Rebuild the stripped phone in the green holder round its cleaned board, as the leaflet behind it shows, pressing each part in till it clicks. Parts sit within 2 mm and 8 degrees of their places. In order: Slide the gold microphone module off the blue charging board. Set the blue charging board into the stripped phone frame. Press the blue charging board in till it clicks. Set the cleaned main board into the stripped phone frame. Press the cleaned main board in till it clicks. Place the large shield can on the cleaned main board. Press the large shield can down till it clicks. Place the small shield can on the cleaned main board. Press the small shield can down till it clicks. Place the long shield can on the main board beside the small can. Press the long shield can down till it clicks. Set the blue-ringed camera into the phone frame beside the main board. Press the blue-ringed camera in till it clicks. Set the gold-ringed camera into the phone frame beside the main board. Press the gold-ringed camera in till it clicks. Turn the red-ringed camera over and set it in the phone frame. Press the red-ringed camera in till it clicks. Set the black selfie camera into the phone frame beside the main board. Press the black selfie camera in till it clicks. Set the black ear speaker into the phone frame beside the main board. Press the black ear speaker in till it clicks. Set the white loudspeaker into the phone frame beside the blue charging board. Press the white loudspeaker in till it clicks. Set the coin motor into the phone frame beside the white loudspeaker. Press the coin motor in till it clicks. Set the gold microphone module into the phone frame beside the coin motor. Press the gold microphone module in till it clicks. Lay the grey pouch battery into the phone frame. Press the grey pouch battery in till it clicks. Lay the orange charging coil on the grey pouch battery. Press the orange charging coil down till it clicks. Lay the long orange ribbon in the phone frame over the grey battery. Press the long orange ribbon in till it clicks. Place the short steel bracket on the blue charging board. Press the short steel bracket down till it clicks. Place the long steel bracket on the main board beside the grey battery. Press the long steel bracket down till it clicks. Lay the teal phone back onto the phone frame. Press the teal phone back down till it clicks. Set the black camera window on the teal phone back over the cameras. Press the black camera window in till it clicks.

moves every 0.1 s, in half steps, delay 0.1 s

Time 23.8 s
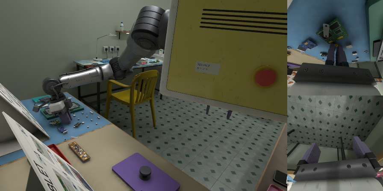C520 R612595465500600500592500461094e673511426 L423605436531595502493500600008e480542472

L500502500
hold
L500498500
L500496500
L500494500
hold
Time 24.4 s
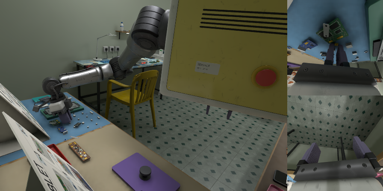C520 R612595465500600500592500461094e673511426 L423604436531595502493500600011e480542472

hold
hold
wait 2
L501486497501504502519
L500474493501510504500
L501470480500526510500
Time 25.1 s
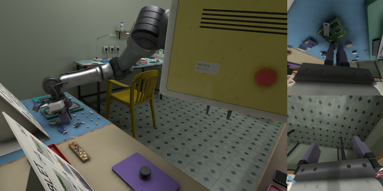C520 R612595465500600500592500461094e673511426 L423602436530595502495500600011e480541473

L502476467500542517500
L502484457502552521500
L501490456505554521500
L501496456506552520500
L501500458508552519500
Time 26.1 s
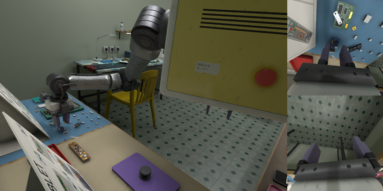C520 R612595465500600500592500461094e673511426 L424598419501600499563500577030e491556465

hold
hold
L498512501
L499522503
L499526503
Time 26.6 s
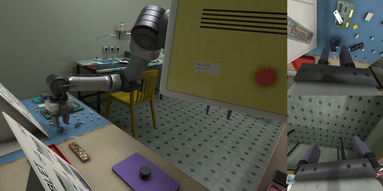C520 R612595465500600500592500461094e673511426 L424600419500600500565500576030e491557465

L498522501
L498518501
L500512500
L501508502
L500506500
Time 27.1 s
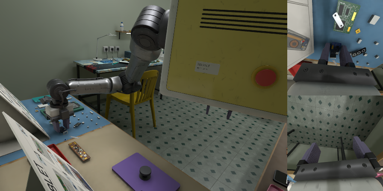C520 R612595465500600500592500461094e673511426 L424604419500600500564500576030e492558464

hold
hold
L500500500500500500490
hold
hold
hold
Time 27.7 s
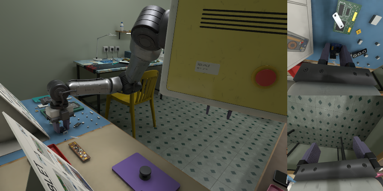C520 R612595465500600500592500461094e673511426 L424605419500600500564500576027e492558464

hold
hold
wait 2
L501484504
L499468513
L492462542500502500500
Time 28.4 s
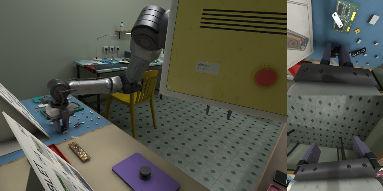C520 R612595465500600500592500461094e673511426 L424602420500600500565500576023e492557465

L488464571
L486472589500502500500
L485478595500504500500
L485486595
L485490595
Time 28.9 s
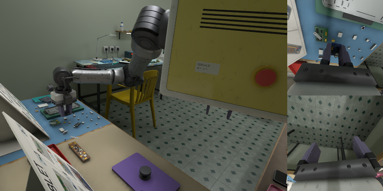C520 R612595465500600500592500461094e673511426 L420595442501600499566500575023e496549472

L484496598501502502500
L484500598500504500500
L486506597500504500500e500474517
L485510592502504499500
L486510579
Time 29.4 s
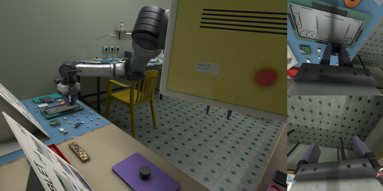C520 R612595465500600500592500461094e673511426 L416595468501600499568500573023e496542477

L489508563501502502500
L493506543
L498506526
L498502511
hold
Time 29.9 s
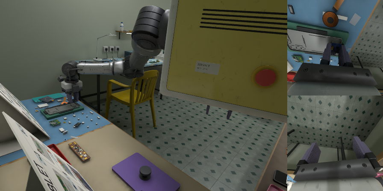C520 R612595465500600500592500461094e673511426 L414597478500600499569500572023e495541477

hold
hold
L500508500
L500516500
L499518498
L500516500
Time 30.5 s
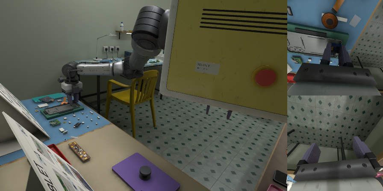C520 R612595465500600500592500461094e673511426 L414599478500600499569500572023e495542477

L500510500
L500508500
hold
L500502500500500500510
L500502500500500500503
hold
L500500500
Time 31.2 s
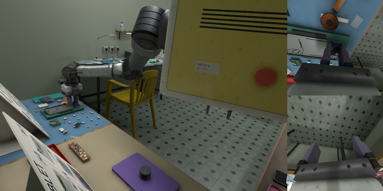C520 R612595465500600500592500461094e673511426 L414601478500600500569500572023e495543476

hold
hold
hold
hold
L495500496500500500474
L492500491
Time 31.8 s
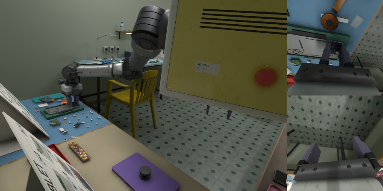C520 R612595465500600500592500461094e673511426 L414601478500600500569500572018e494543476

L492500491
hold
L500504500
L500508500
L500510500
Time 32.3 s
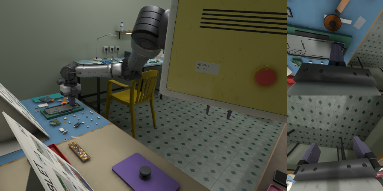C520 R612595465500600500592500461094e673511426 L413602477500600500569500572000e493543476

L500512500
L502518499
L502520499
L502520499
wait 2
L502508499
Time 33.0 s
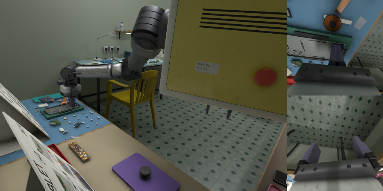C520 R612595466500600500592500461094e673511426 L413602477500600500569500572000e494544475

L501498497500500500540
L501488487500500500540
L500478476497500499540
L502474450495498496540
L504476425493498493540e491500497
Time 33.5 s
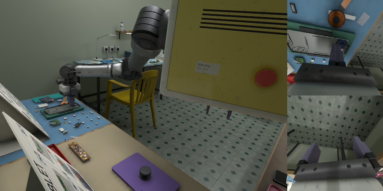C520 R612595465500600500592500461094e673511426 L413598471502600498569500573004e494543476

L505480407492498491538
L505486405492496491500
L505492405492496491500
L505498407493498490500
L505504407493498490500
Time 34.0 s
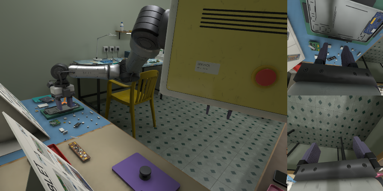C520 R612595465500600500592500461094e673511426 L415595447509599492567500574042e489547472

L506508409492496491500
L505508422493498493500
L504508439494498495500
L502506460
L500504476
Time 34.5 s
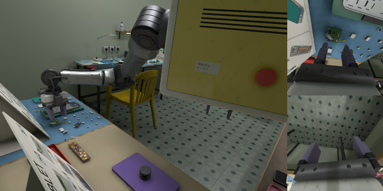C520 R612595465500600500592500461094e673511426 L416597429515598487565500576042e484552466

L500502490499500498500
L501502497
hold
hold
L500510500
L500522500
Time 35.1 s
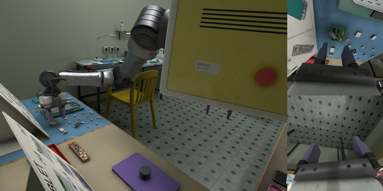C520 R612595465500600500592500461094e673511426 L416597427516598486565500576042e483553465

L500526500
L500522500
L500516500
L500512500
L500510500
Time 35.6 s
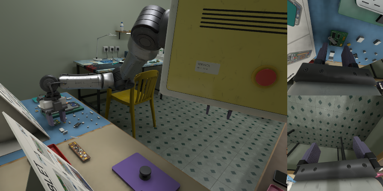C520 R612595465500600500592500461094e673511426 L416603427516598486565500576042e484554464

hold
L500502500
L500500500500500500491
hold
hold
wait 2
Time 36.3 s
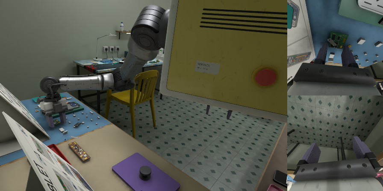C520 R612595465500600500592500461094e673511426 L416604427516598486565500576036e484555464

hold
hold
L500500500500500500497
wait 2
L505488504499504498500
L514476510496510498500
L528474517494520495500
L540480524492528491500
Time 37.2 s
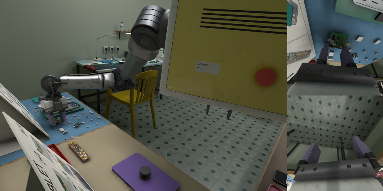C520 R612595465500600500592500461094e673511426 L417601428516597484569500572035e488554465

L546484525490532492500
L545486527490534492500e558504511
L545488527490534492500
L545490527488532493500
L547492526488532493500
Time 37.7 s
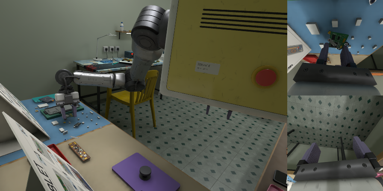C520 R612595465500600500592500461094e673511426 L429597435516594470587500549035e503556467

L547496526488534493500
L545500527487534495500
L545502527487532495500
L545504527488532496500
L544508526487532499500
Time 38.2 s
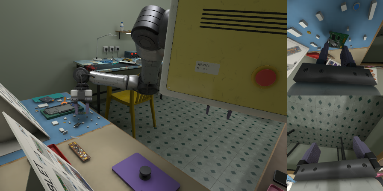C520 R612595465500600500592500461094e673511426 L441596442510589456598500521035e520558465

L536514521490528500500
L528518517492520498500
L516520509494510499500
L505518504496504501500
L499508503488500501500
